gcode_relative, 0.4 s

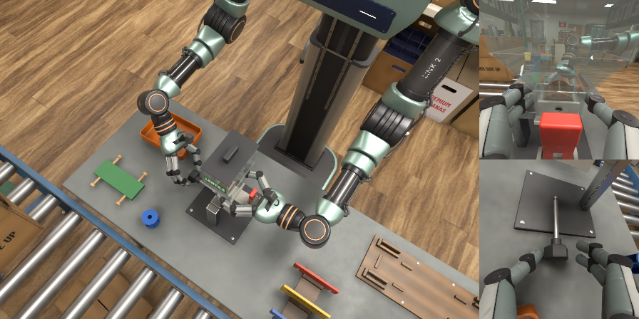R 496 -162 827, 23 67 -71, 95 2 33, 51, tips 0 -34 145, 12 34 147, -12 34 147. L 497 -21 942, 0 -99 -14, -100 0 0, 69, tips 0 44 145, 12 -42 147, -12 -42 147. Base. Camera 787 153 1725, -41 -22 -88, -56 83 5

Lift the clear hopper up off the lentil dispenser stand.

T1 G91 G1 X0.0 Y0.0 Z0.0 A0.0 B0.0 C0.0 S55.2
T1 M100 (thumb) 0.0 -1.5 -0.2
T2 G91 G1 X0.0 Y0.0 Z0.0 A0.0 B0.0 C0.0 S58.5
T2 M100 (thumb) 0.0 -4.8 0.1
T2 M100 (index) 0.0 5.4 0.0
T2 M100 (middle) 0.0 5.4 0.0
